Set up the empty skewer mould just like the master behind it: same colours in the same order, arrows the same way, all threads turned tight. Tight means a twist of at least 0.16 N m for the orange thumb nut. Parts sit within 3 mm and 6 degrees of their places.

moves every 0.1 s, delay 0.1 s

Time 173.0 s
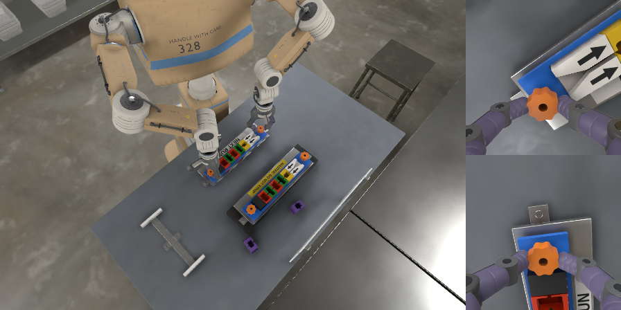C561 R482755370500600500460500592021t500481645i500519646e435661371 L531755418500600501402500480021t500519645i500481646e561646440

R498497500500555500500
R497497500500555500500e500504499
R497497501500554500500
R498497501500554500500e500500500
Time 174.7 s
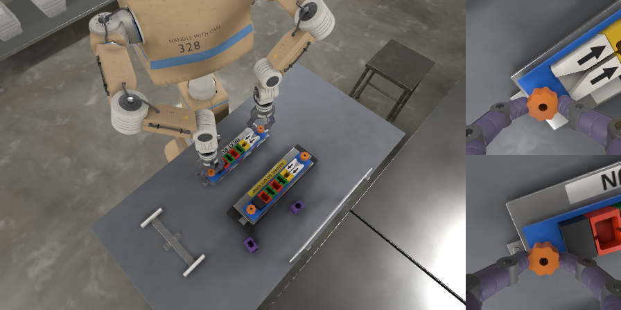C561 R482755369501600501593499538021t500481645i500519646e434662370 L531755418500600501402500482021t500519645i500481646e562646440

R499498502500516500500 L500499501500515500500
R498498502500514500500e502498500 L500498501500514500500
L500498501500509500500
R498498502500504501500
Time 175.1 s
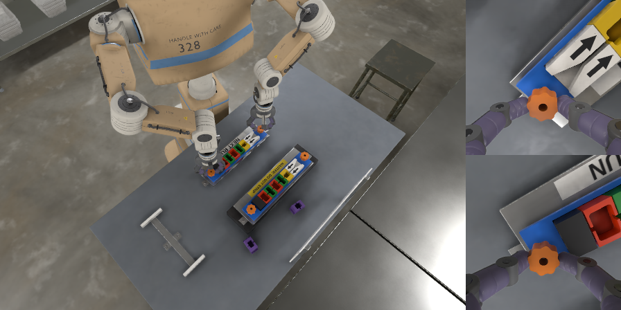C561 R482755369501600500598499520022t500481645i500520646e433661370 L531755418500600502400500500022t500519645i500481646e562646440

R498498503
hold
R499498502500500500500
hold
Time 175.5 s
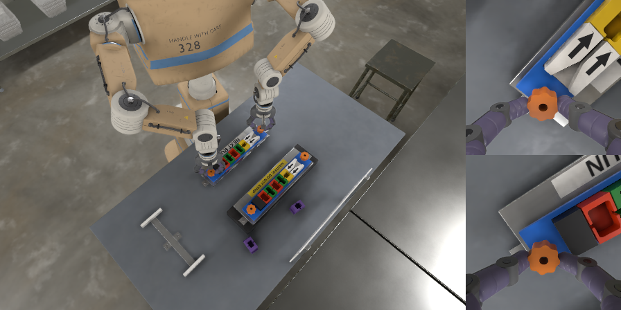C561 R482755369501600500598499519022t500481645i500520646e434661370 L531755418500600502400500501022t500519645i500481646e562646440

hold
Lt500470485i500543472
R500498501500500500500
hold
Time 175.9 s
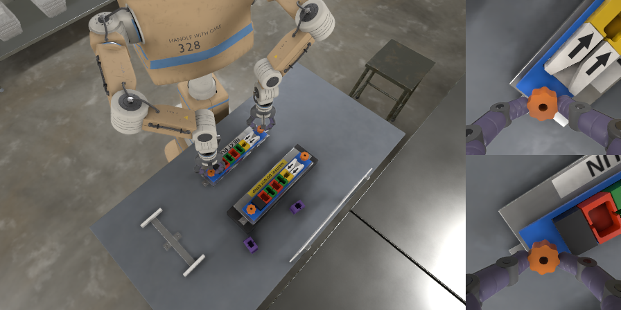C561 R482755369501600500598499520022t500481645i500519646e434661370 L531755418500600502400500501022t500519645i500481646e562646440

hold
hold
R499498503500502500500t500527487i500459476 Lt500472487i500540476
R498498503500503501500t500513495i500479492 Lt500487495i500520492
R498498503t500499500i500500501 Lt500501500i500500501
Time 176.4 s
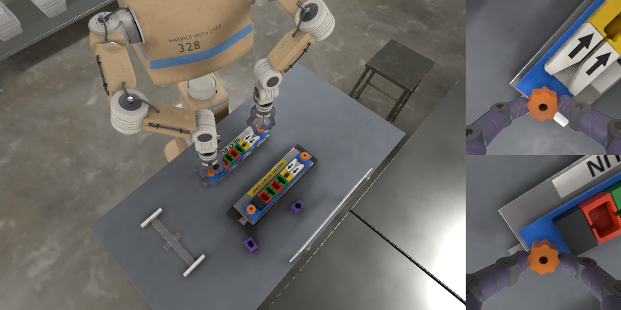C561 R482755369501600500598499519022t500481645i500520646e434661370 L531755418500600502400500501022t500520645i500481646e562646440

R498498503500502500500t500497500i500502500 L500499501t500502500i500498500
Rt500496500i500503500 Lt500504500i500496500
R499497502501500500500t500490500i500510499 L500497501500500500500t500510500i500489500
R500485501500495500500t500489500i500510499 L500484502500495500500t500511500i500488500
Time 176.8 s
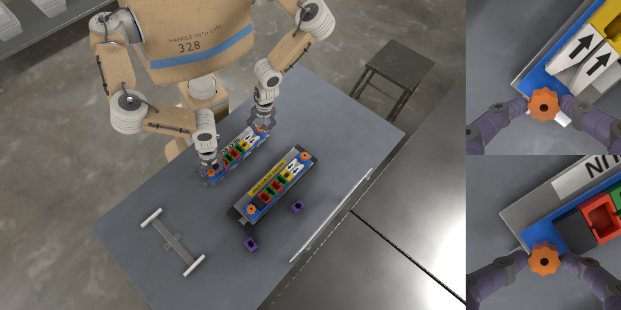C561 R482754370501600501598499518030t500477645i500524647e433661370 L531755418500600501400500502029t500523645i500478646e562646441

R499472501499490500500t500493500e501475498 L500471503500489500500t500507500i500492500
R491465499499487501500i500503500e494466497 L503465510500485500500i500497500
R482464496500485501500e485465497 L505466518500483500500
R473470493500484501500e476470496 L508472527500482500500
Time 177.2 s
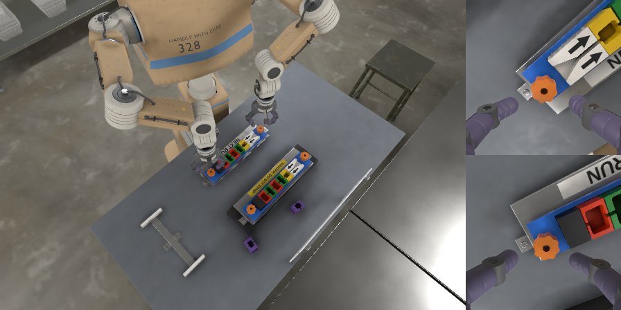C561 R479743369500600500595500533047t500468646i500532646e429648369 L532743420500600501401500484047t500532646i500469646e567637445

R466478490500484501500i500499500e470478496 L510478533500482500500
R466482490501485501500e470484497 L511483534500483500500
R471487491501487500500 L510487531501485500500
R482491495500492500500 L506491520501491500500
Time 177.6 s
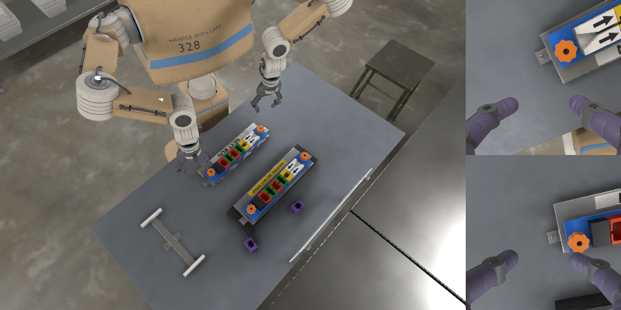C561 R466734365500600500585500553047t500468646i500532646e416641368 L536735433500600500408500460047t500532645i500469646e576631453

L502496508
hold
hold
L499499502500500500500
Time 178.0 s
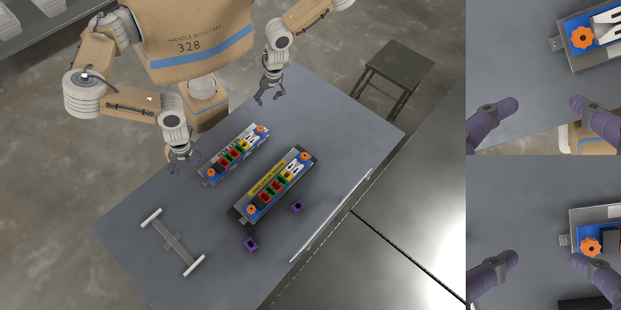C561 R463733363500600500582500557047t500468646i500531646e415640368 L537733436500600501411500455047t500532645i500469646e577631454

L499499502
hold
hold
hold
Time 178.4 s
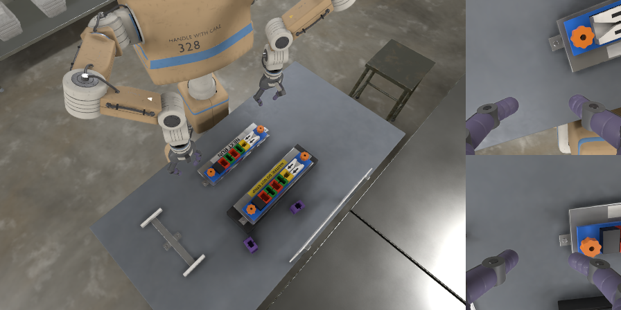C561 R463733364500600500582500557047t500468646i500531646e415640368 L537733436500600501411500455047t500532645i500469646e577631454

hold
hold
hold
hold
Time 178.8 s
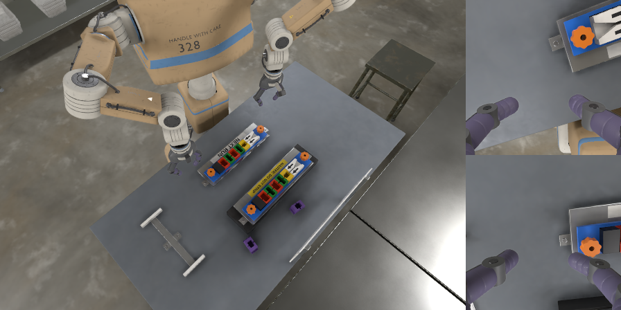C561 R463733364500600500582500557047t500468646i500531646e415640368 L537733436499600501411500455047t500532645i500469646e577631454

hold
hold
hold
hold
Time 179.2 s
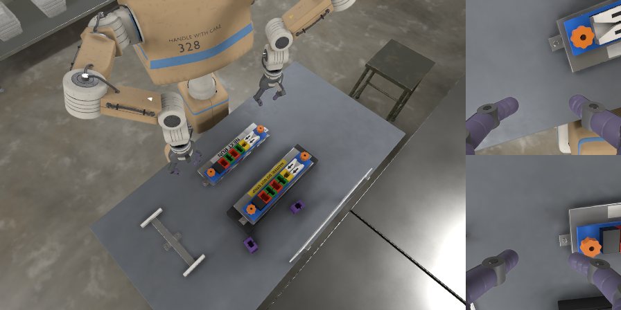C561 R463733364500600500582500557047t500468646i500531646e415640368 L537733436499600501411500455047t500532645i500469646e577631454

done
